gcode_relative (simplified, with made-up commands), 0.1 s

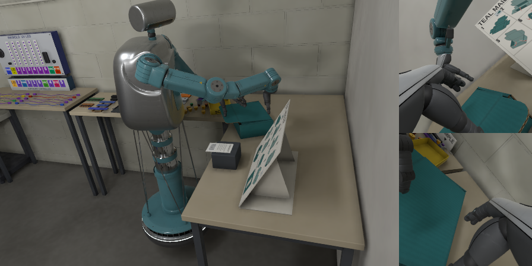R 596 -55 130, 2 0 -100, 10 100 0, 96, tips 15 -12 123, 21 101 126, 4 106 125. L 424 -63 136, 48 -13 -87, -84 22 -50, 96, tips 15 16 120, 21 -106 124, 4 -106 125. Base. Camera 348 -1530 811, -7 88 -47, 99 2 -12

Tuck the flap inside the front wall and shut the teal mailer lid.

T1 G91 G1 X2.9 Y6.6 Z-4.9 A-0.1 B-3.7 C2.5 S96.0
